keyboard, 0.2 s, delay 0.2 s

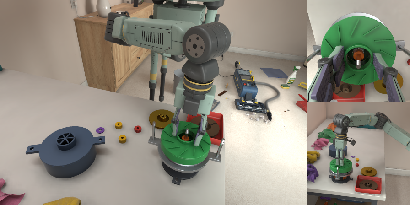R 106 358 352, 0 100 0, -94 0 35, 50. Base. Camera 489, 3 59 80, 100 -4 0

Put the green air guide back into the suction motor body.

> f4 x10
